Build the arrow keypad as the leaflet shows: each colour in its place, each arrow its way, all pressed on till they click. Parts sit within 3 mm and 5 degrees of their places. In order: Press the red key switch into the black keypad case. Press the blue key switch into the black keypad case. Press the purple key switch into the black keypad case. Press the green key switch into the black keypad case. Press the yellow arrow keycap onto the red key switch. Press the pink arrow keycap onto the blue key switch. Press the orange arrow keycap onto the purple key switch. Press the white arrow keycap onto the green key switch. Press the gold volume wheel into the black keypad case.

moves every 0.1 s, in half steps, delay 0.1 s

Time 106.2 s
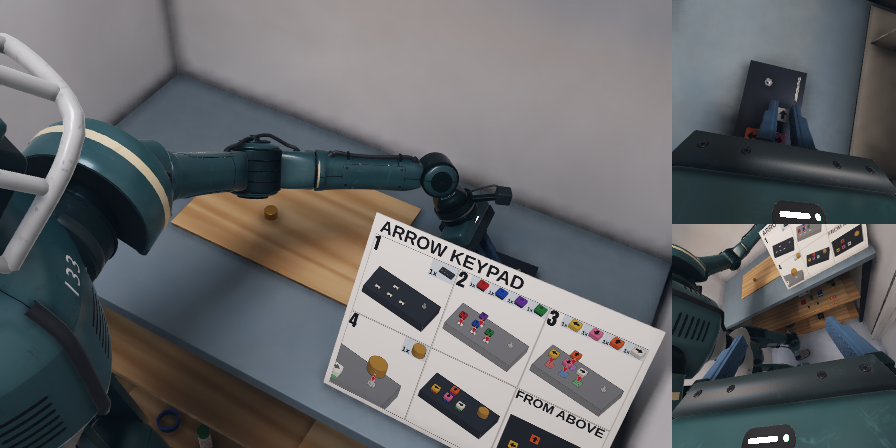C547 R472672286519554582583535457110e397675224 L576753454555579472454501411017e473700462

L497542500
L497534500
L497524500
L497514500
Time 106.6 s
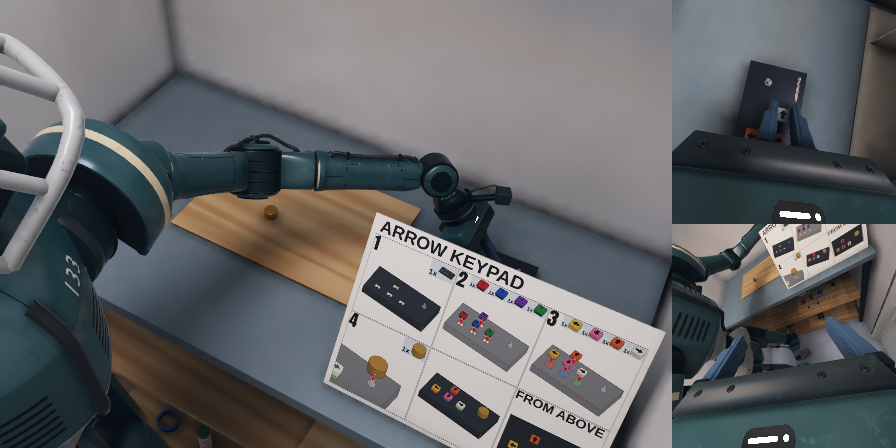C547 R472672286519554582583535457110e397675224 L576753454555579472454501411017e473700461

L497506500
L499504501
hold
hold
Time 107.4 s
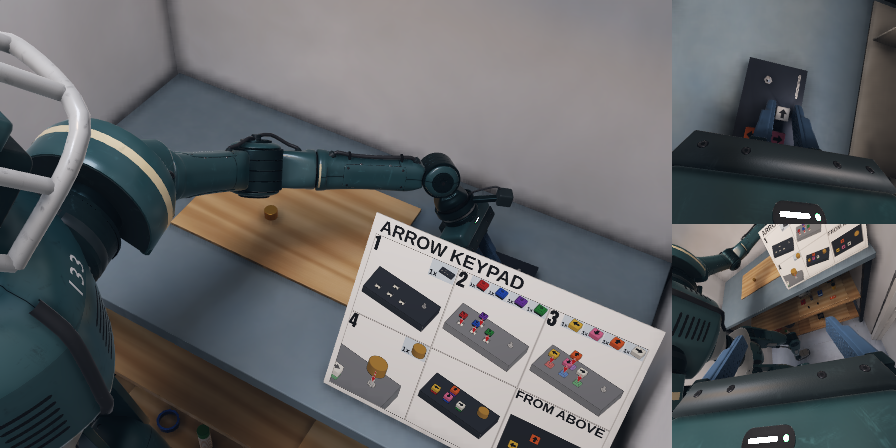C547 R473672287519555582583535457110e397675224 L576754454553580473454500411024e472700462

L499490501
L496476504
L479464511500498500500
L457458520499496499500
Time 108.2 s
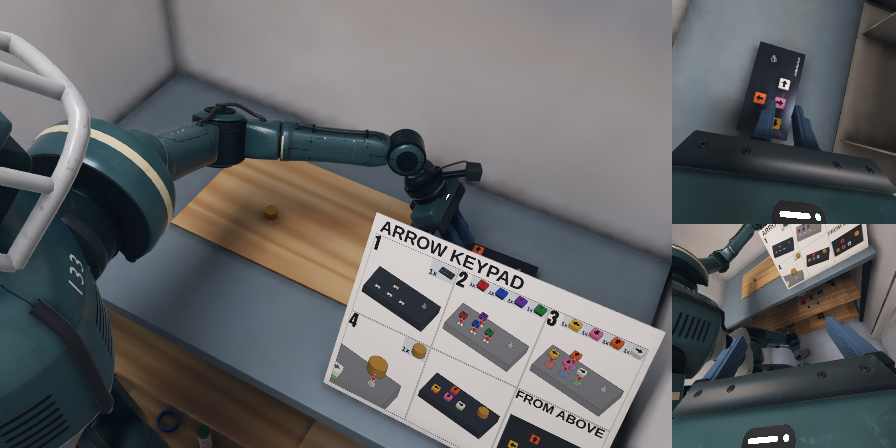C547 R473672287519554582583535457110e397675224 L561745460556579476459501409024e458695473

L401506535497486497500e391524505
L399504537497486497500
L398504536500486497500
L396506537500486497500
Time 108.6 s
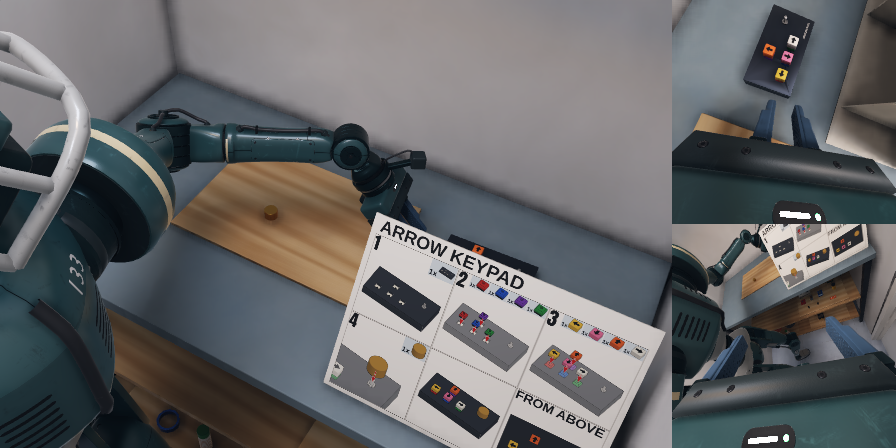C547 R473672287519554582583535457110e397675224 L540745467560577480468500405024e435699475

L399504537500486497500
L398506536498486496500
L398506536498486496500e402520449
L398504536497486497500e410524438
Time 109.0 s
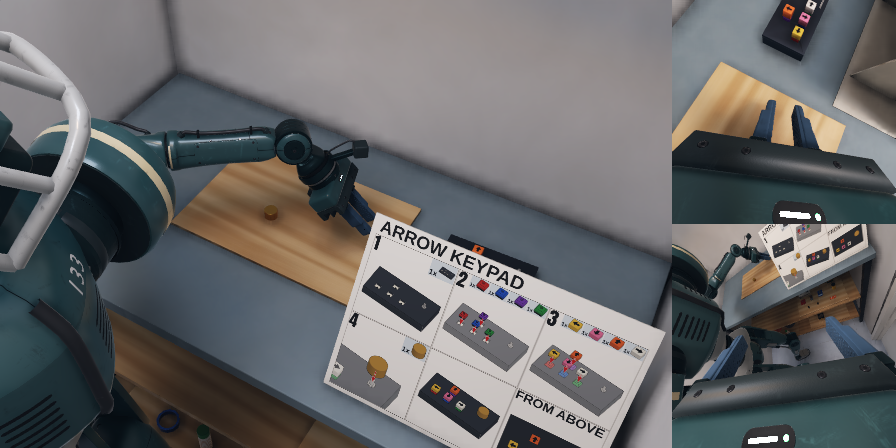C547 R473672287519555582583535457110e397675224 L518746475564576486478500402024e412702469

L398504536499486499500e422528429
L396504534500486497500e427522426
L398504533498486496500e438520423
L399504534498486496500e443508430
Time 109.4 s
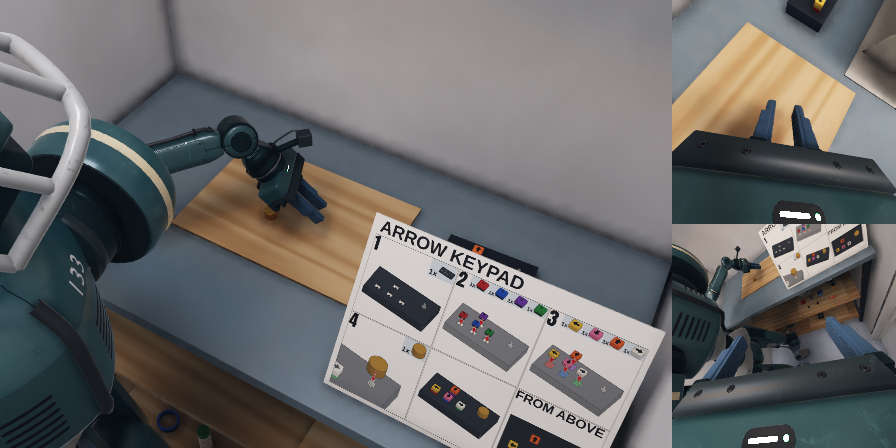C547 R473672287519555582583535457110e397675224 L497746483567574493489500401024e395707455

L399504534500486497500e450500436
L399504534500486497500e460506435
L405504531500488497500e467504442
L420504526500490497500
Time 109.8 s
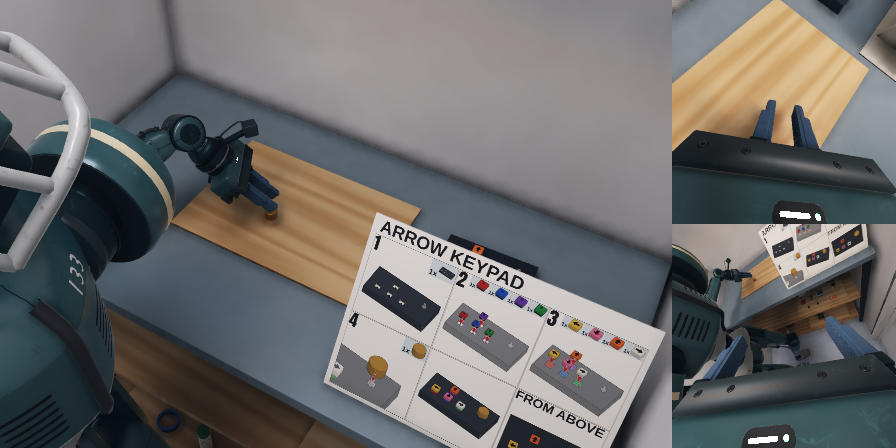C547 R473672287519555582583535457110e397675224 L475747490569572499499500400024e384709440

L438502522500492497500
L462502514499494499500
L482502508
L492500503500498500500
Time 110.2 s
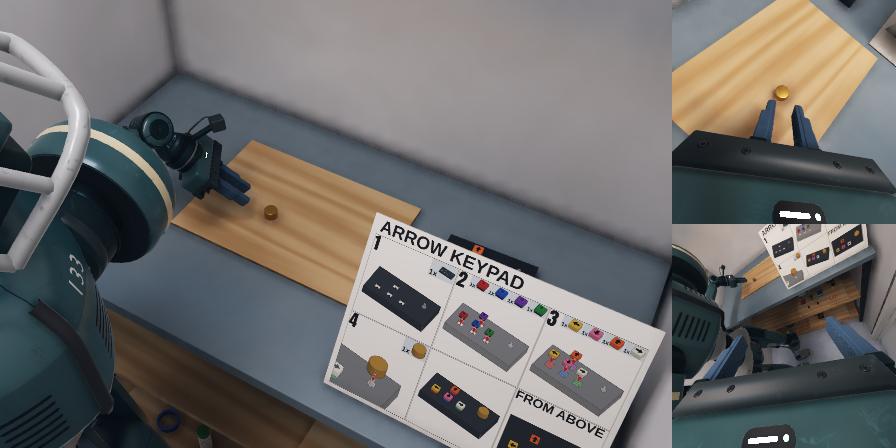C547 R473672287519555582583535457110e397675224 L464747494570571503504500400024e379707433

hold
L500500500
hold
hold
L513508501500500500515
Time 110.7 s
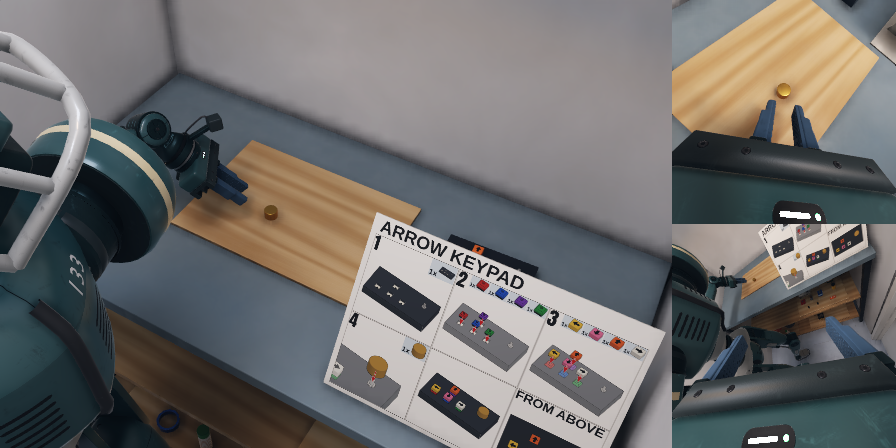C547 R473672287519555582583535457110e397675224 L463747494570571503505500400024e379707433

L528518502
L545530504
L551538504
L545538504
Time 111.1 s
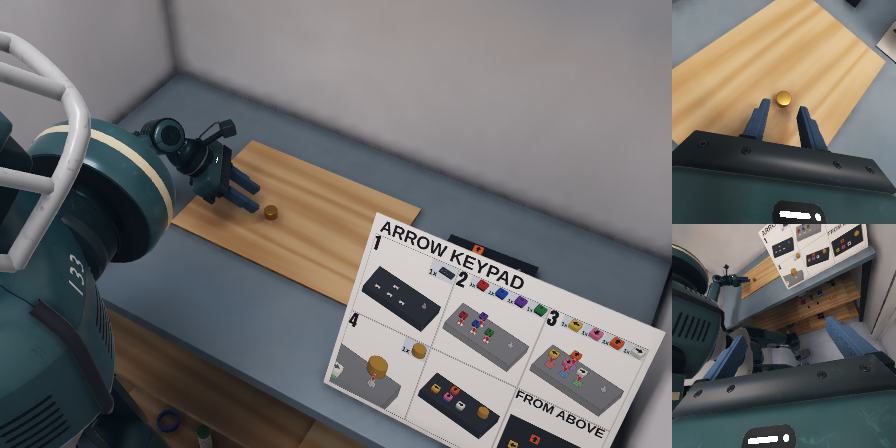C547 R473672287519555582583535457110e397675224 L470752495570571503505500400039e382710435

L534534502
L521526501
L511516500
L506508500
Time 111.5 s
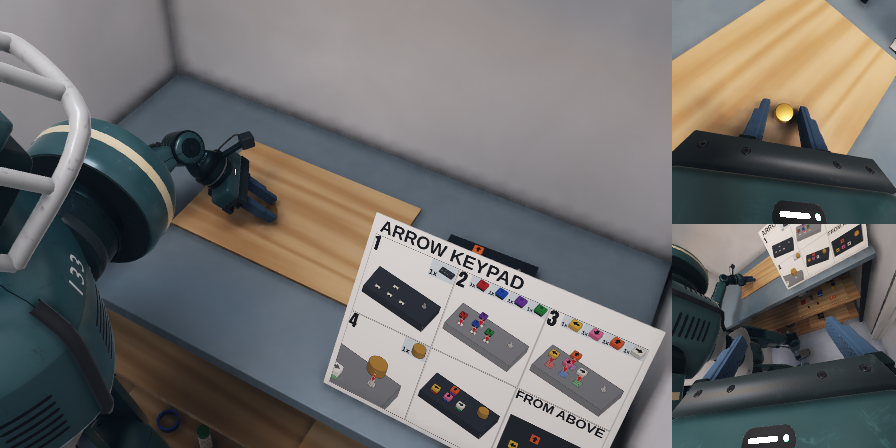C547 R473672287519555582583535457110e397675224 L477758495571571503505500400039e388714437

hold
hold
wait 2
L500500500500500500461
hold
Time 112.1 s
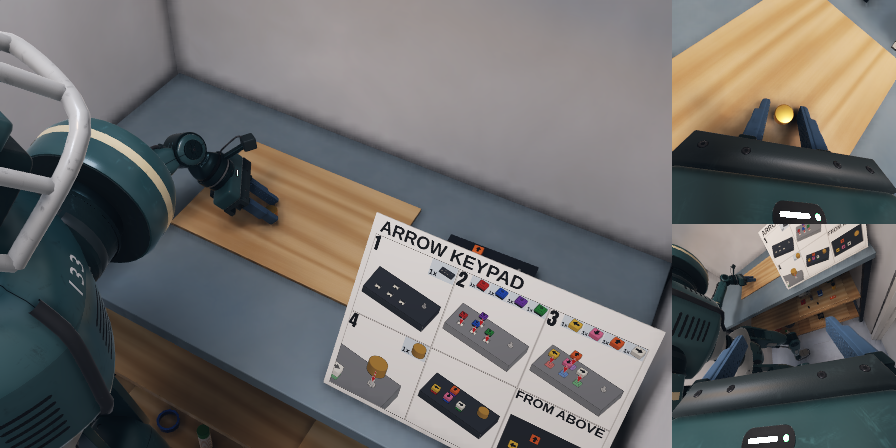C547 R473672287519555582583535457110e397675224 L477759495570571503505500400038e389714437

hold
hold
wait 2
L501492499
L501478499
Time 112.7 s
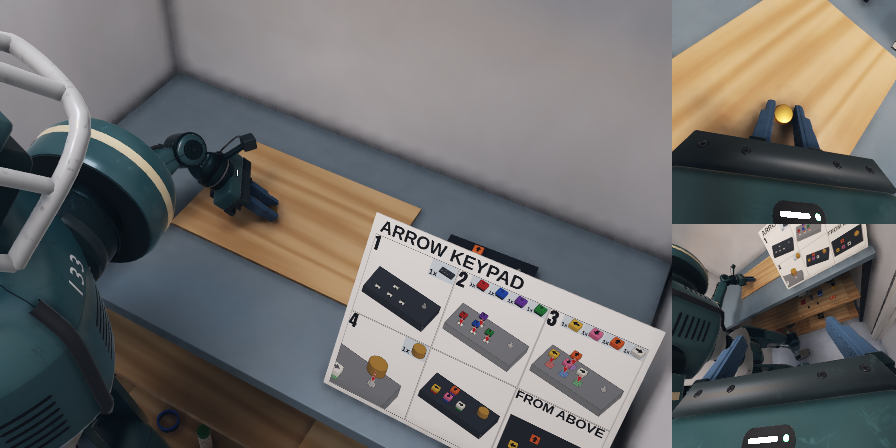C547 R473672287519555582583535457110e397675224 L477759495570571503505500400025e389714437

L515460495
L539444488500504500500
L566448480501508501500
L585468471500508500500
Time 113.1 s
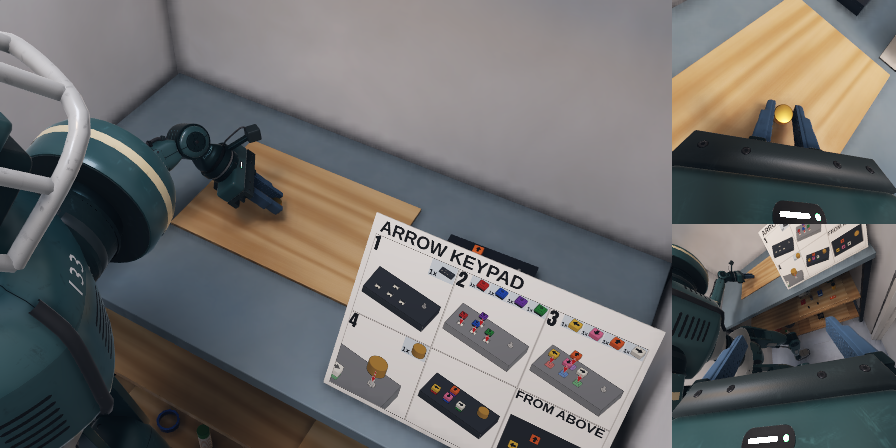C547 R473672287519555582583535457110e397675224 L481751494570571503504500400025e389713440

L599486465500510500500
L604496466500510500500
L604498466500510500500
L602498464500510500500
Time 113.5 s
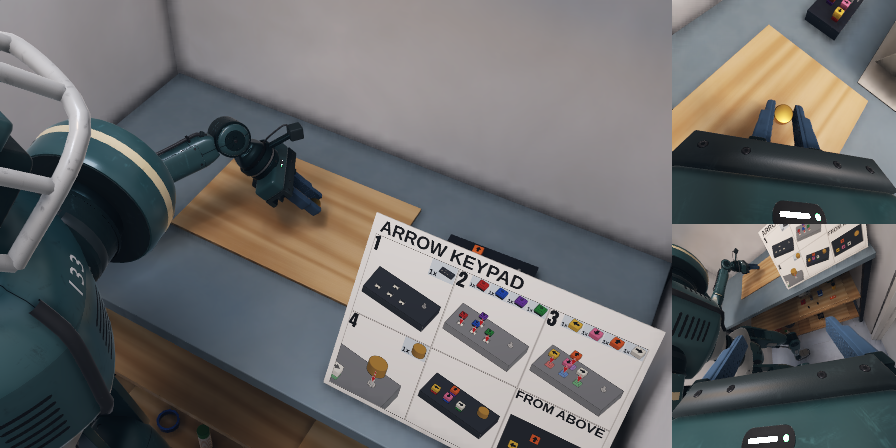C547 R473672287519555582583535457110e397675224 L500747487570571498497500400025e399715448

L602498464500510500500
L601498466500510500500
L601498466501510499500e580504526
L599498465501510499500e581500524
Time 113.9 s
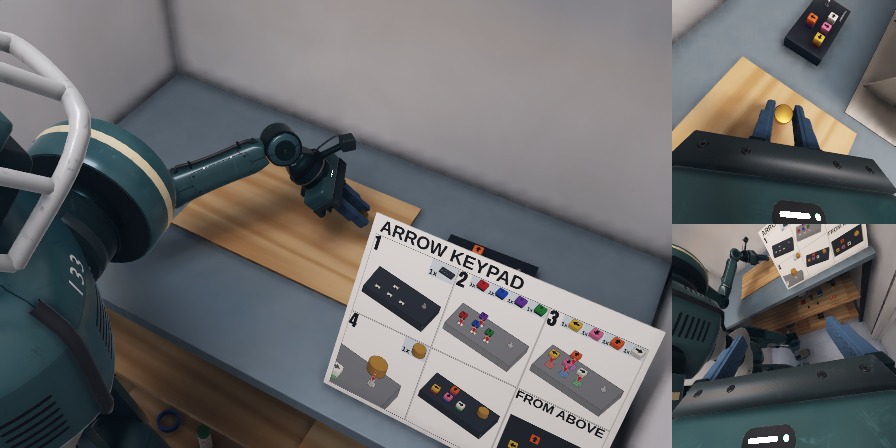C547 R473672287519555582583535457110e397675224 L522747480570571492489500401025e416718454

L599498465500510500500e587498519
L602496464500510500500e592496513
L601496466500508500500e592492507
L601498466500510500500e595488501
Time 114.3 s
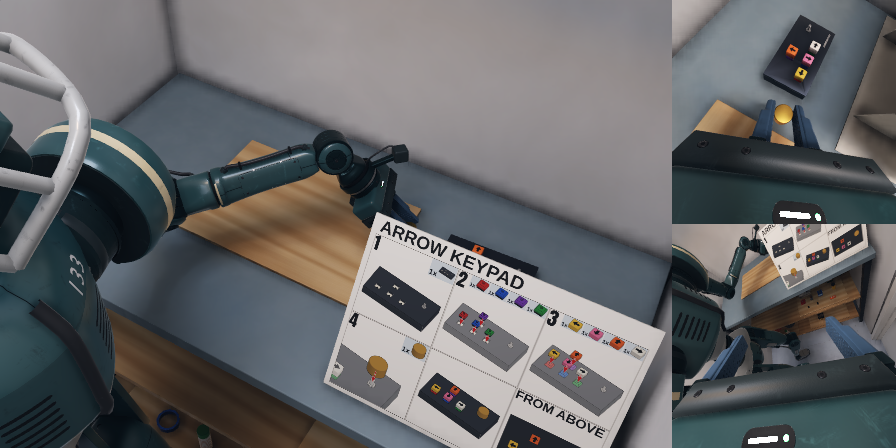C547 R473672287519555582583535457110e397675224 L543746472569571487482500402025e434718459

L601498466499510499500e596484494
L602498464499510499500
L598500463500508500500
L597500465501508499500
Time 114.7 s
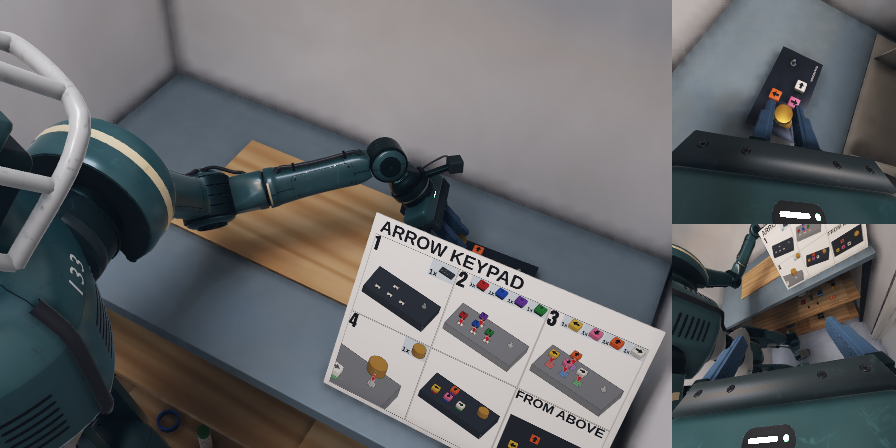C547 R473672287519555582583535457110e397675224 L565746465568571482475499403025e455715458

L587504469501506499500
L573508472
L550510479
L529508486
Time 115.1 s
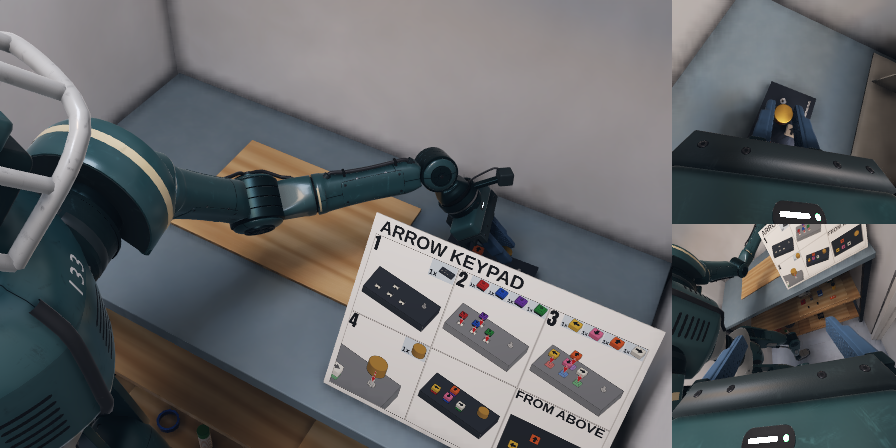C547 R473672287519555582583535457110e397675224 L584746458567571480471500404025e474710451

L515504492
L507502496
hold
hold
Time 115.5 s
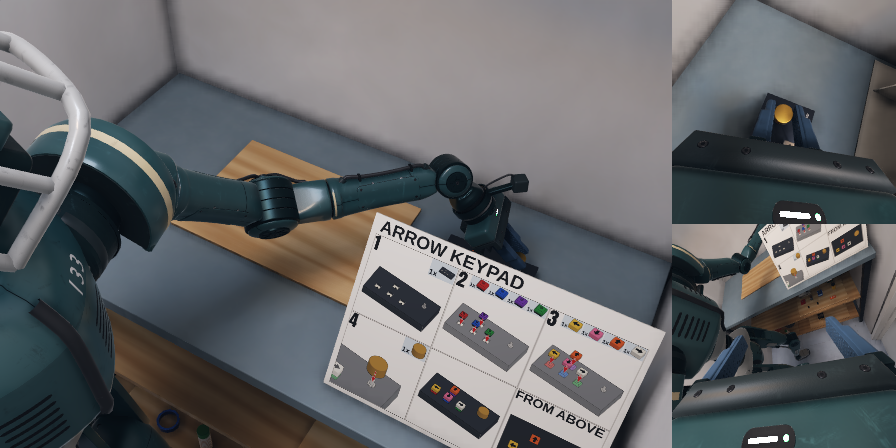C547 R473672287519555582583535457110e397675224 L588747457567571480471501404025e478708448

L500500500
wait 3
L506508500
L510514498
L507516498
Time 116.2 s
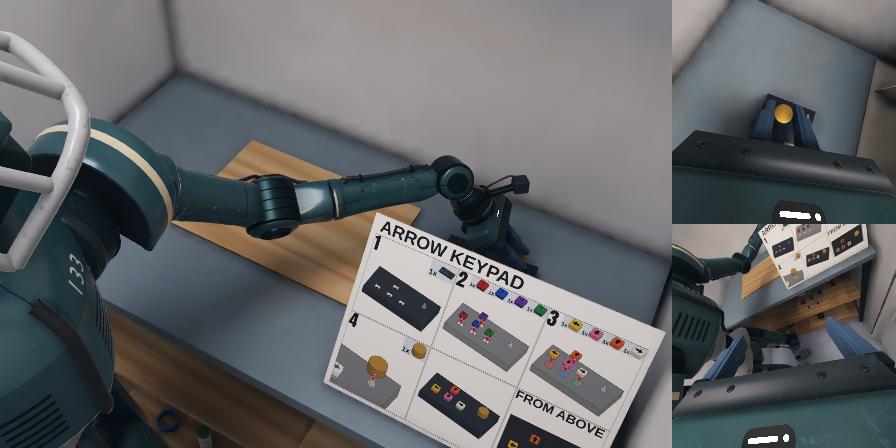C547 R473672287519555582583535457110e397675224 L589748457567571480471501404025e479708448

L503514500
L500514500
L500514500
L499516501
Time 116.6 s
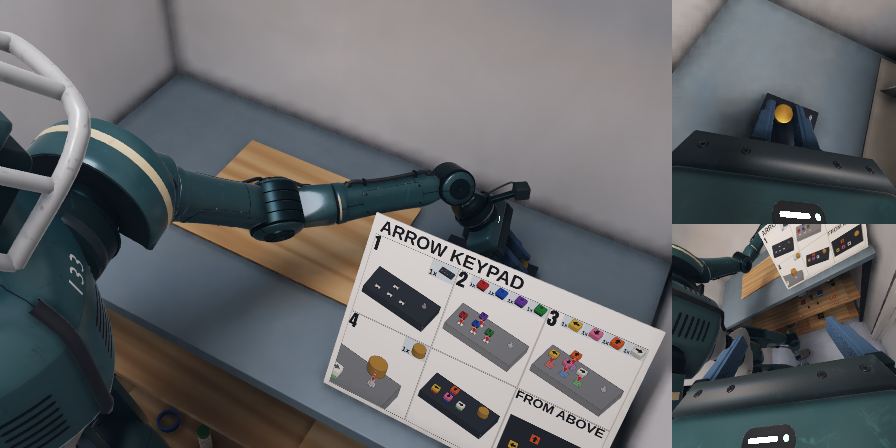C547 R473672287519555582583535457110e397675224 L590751456568571480471501404025e481708446

L497518500499502501500
L499514499
hold
hold
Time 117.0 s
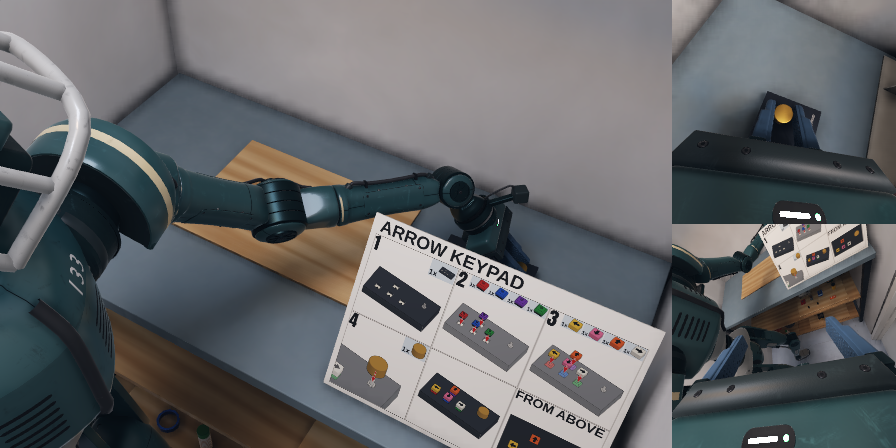C547 R473672287519555582583535457110e397675224 L590754457568571479470500405025e481707446

L497504500
L497504500500500503510
L497504500500500503508
L500500500500500500500
hold
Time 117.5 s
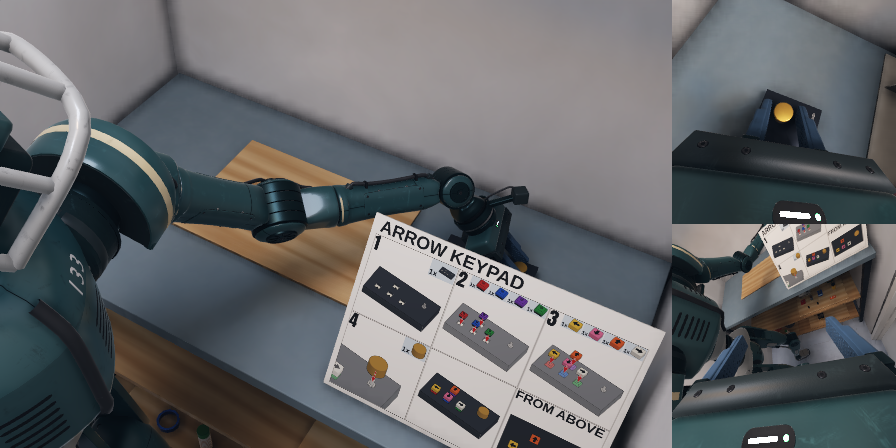C547 R473672287519555582583535457110e397675224 L590754457567571479470500405033e481707446

L500498500
L500488500
L500478500
L500472500
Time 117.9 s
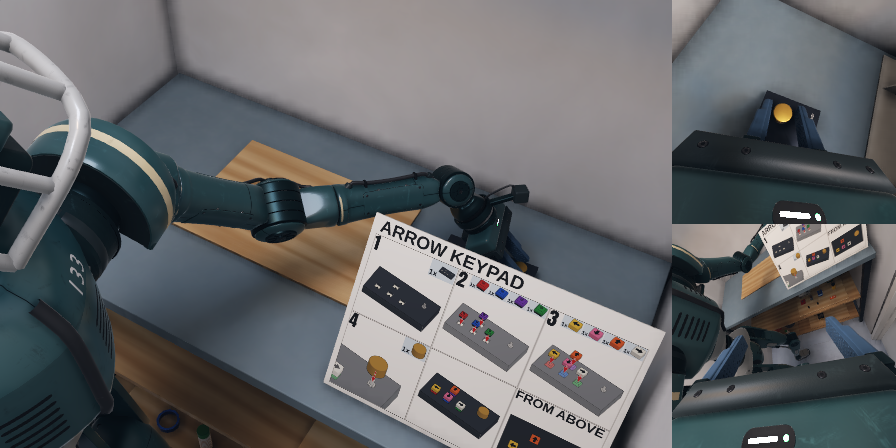C547 R473672287519555582583535457110e397675224 L590752456567571479470500405033e481707446

L499476501
L500486503
hold
L500500500
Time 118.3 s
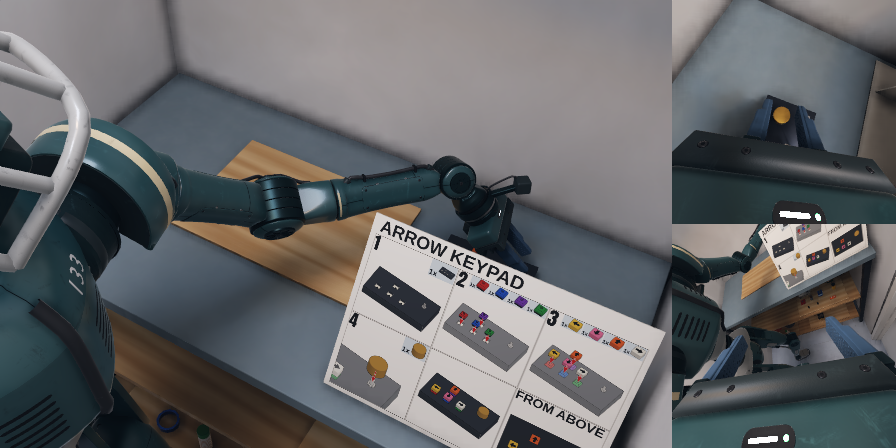C547 R473672287519555582583535457110e397675224 L590748457567571479470500405033e480707447

hold
L500500500500500500480
hold
hold
hold
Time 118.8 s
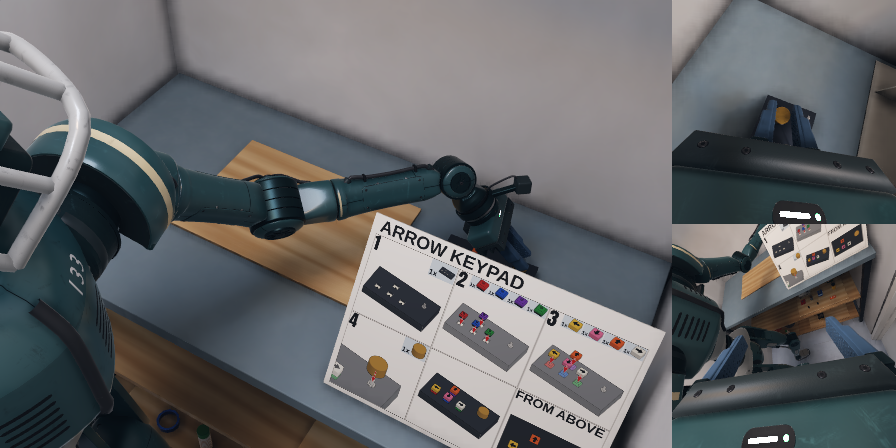C547 R473672287519555582583535457110e397675224 L590748457567571479470500405017e480707447

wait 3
L499502499
L497506497
L497510497
L499510499
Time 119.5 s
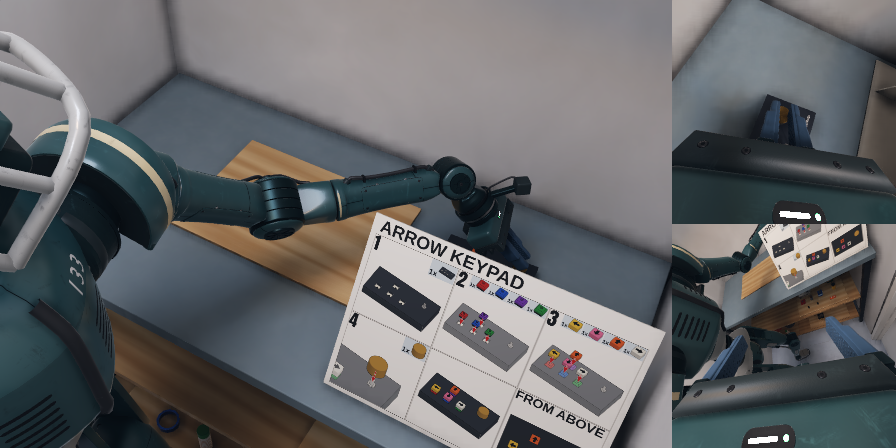C547 R473672287519555582583535457110e397675224 L589749456567571479470500405013e480707447

L500508500
hold
hold
hold
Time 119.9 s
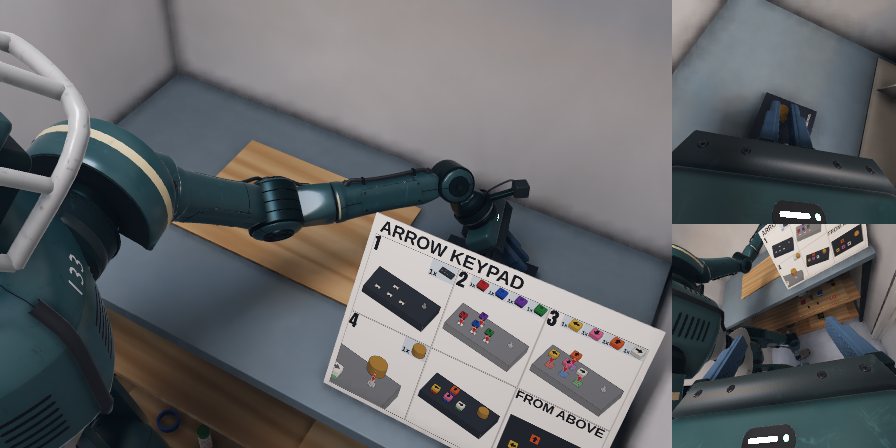C547 R473672287519555582583535457110e397675224 L589750456567571479470500405013e480708447

L500520500
L500538500
L499550499
L497558500
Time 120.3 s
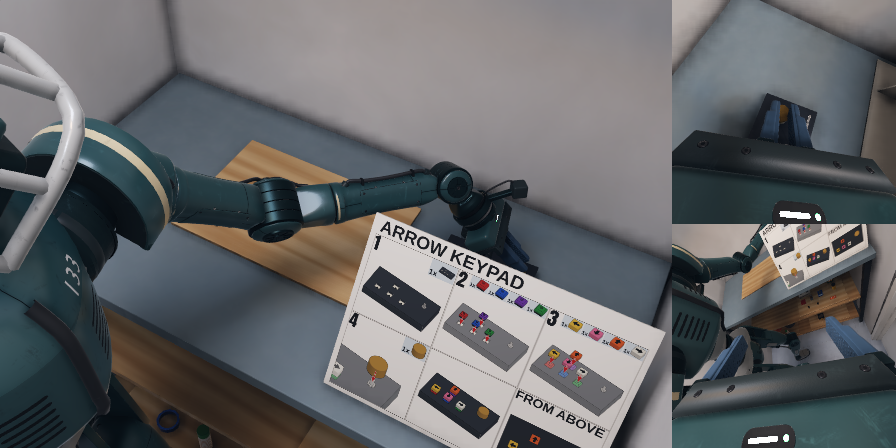C547 R472672286519554582583535457110e397675224 L589751456569569479470500404013e480708446

L499560499
L496558496
L491546495
L491532495
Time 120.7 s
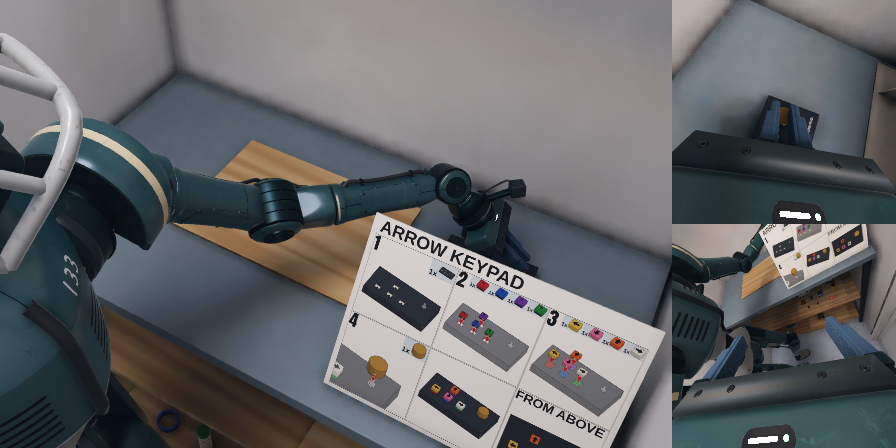C547 R472672286519554582583535457110e397675224 L590751457571568479471501404013e481708446

L493518496
L496508496
L496506496
hold
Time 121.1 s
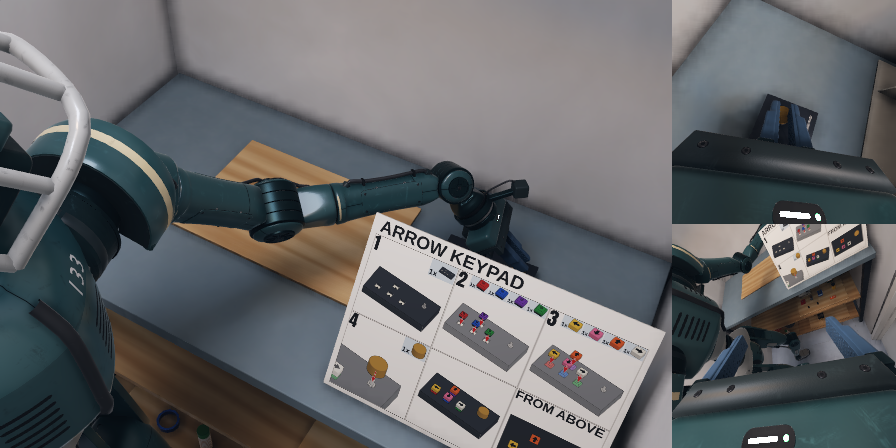C547 R473672287519555582583535457110e397675224 L590751457568570479470500404013e480708446

hold
L499506499
L499506499501500501523
hold
hold
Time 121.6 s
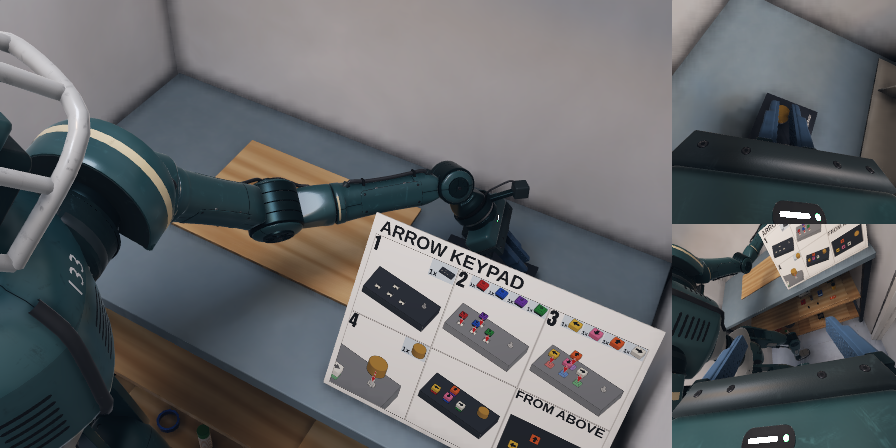C547 R473672287519555582583535457110e397675224 L589751457568571480471501404019e480708446

hold
L501502501
hold
hold
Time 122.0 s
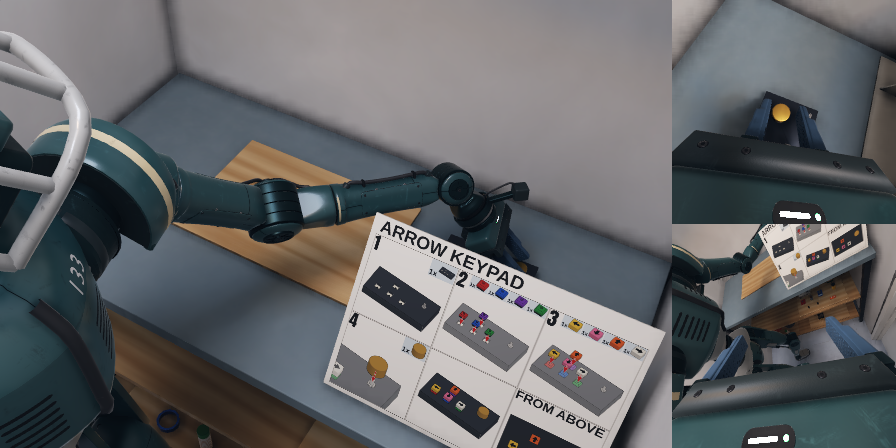C547 R473672287519555582583535457110e397675224 L589751456567571480470500404036e480708446

L501504501
L504510501
L503512500
L503510500
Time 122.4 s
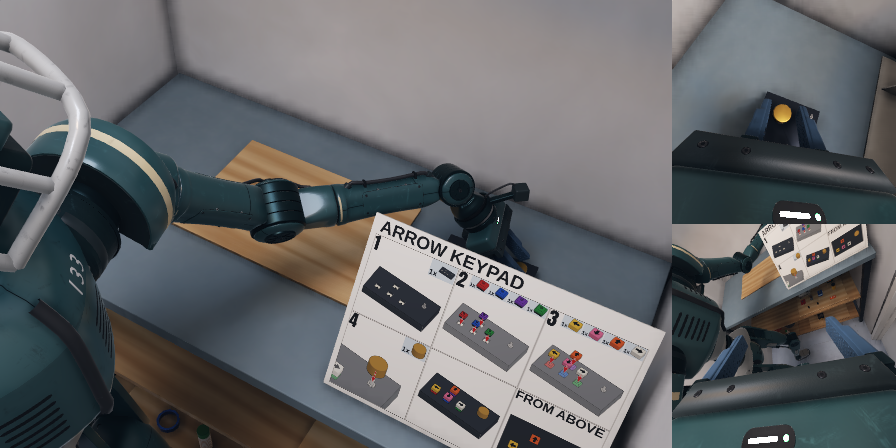C547 R473672287519555582583535457110e397675224 L590753457567571480470501404036e481708446

hold
L500502500
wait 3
L500500500500500500464
hold
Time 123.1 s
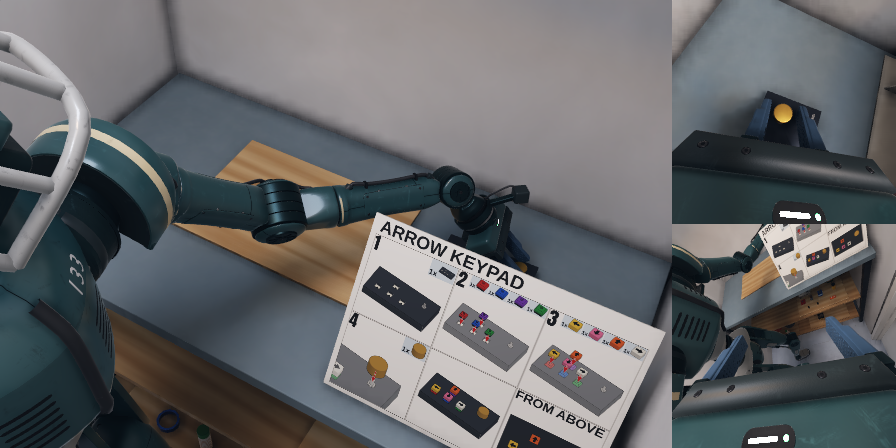C547 R473672287519555582583535457110e397675224 L590753457567571480470501404036e481708446

hold
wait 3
L500498500
L500494500
L500492500
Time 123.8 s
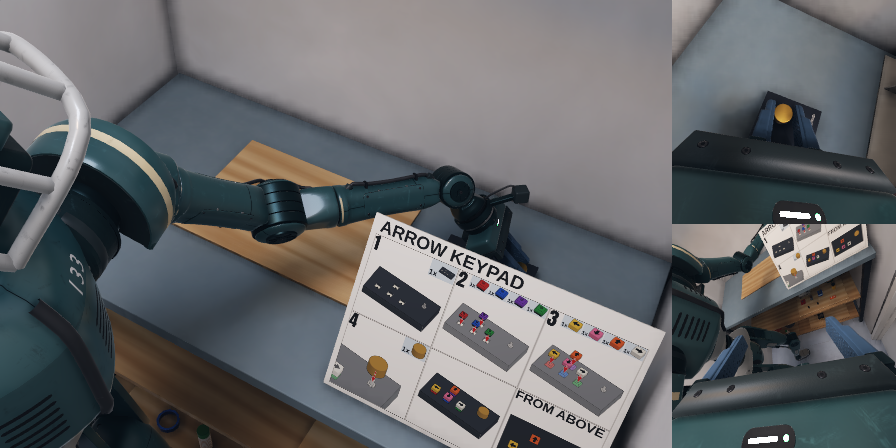C547 R473672287519555582583535457110e397675224 L590753457567571480471501404025e481708446

hold
hold
L500492500499500499521
hold
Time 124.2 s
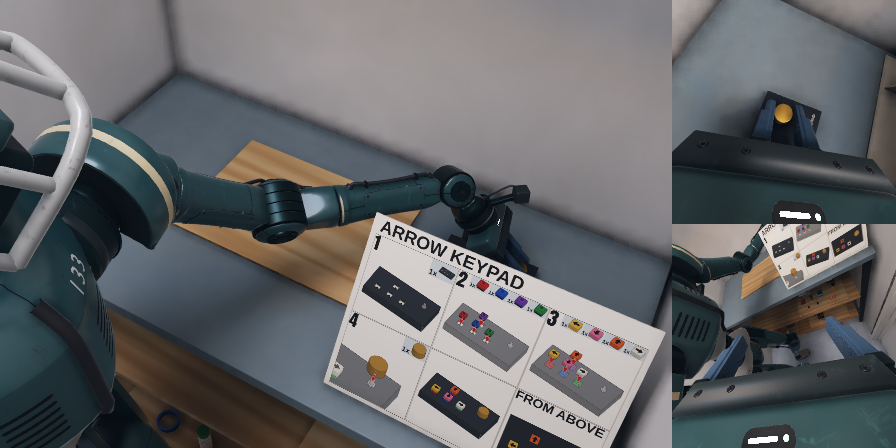C547 R473672287519555582583535457110e397675224 L590753457567571480470500404025e481708446

hold
hold
hold
hold
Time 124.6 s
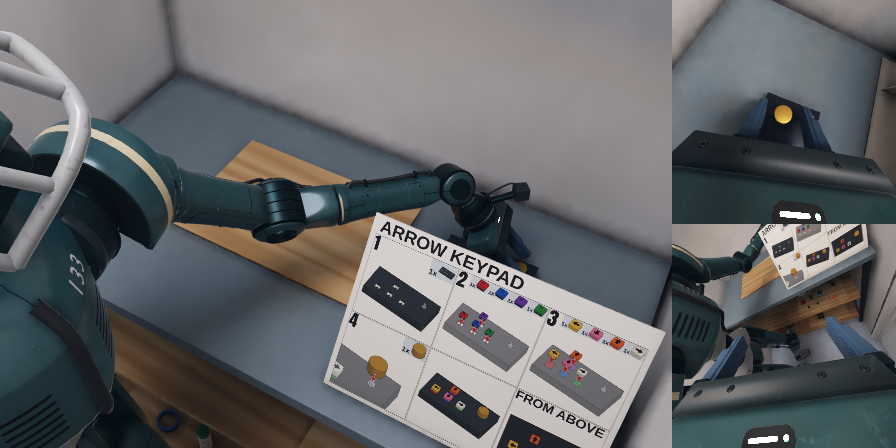C547 R473672287519555582583535457110e397675224 L590752457567571479471500404046e481707446

L497492500
L494476500e489498517
L476462508e468506531
L447458519
L423458526
